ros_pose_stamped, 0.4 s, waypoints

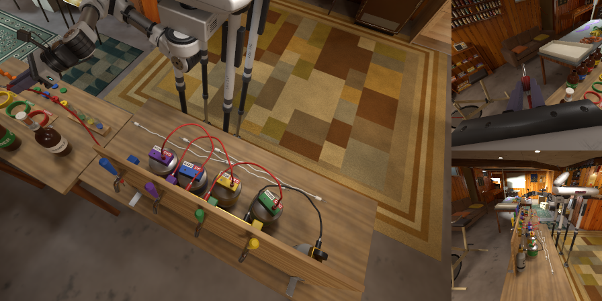R 722 -261 562, 81 -50 -31, -53 -85 -3, 16. Base. Camera 872 480 1085, -44 -18 -88, -46 89 5
pose: {position: {x: 0.7221, y: -0.2613, z: 0.5621}, orientation: {x: 0.775, y: -0.233, z: 0.568, w: 0.153}}
gripper: {position: 0.0157}
base: {forward: 0.0000, left: 0.0000, turn_left: 0.000}

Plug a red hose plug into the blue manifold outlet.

pose: {position: {x: 0.6747, y: -0.2532, z: 0.6035}, orientation: {x: 0.789, y: -0.102, z: 0.600, w: 0.081}}
gripper: {position: 0.0004}
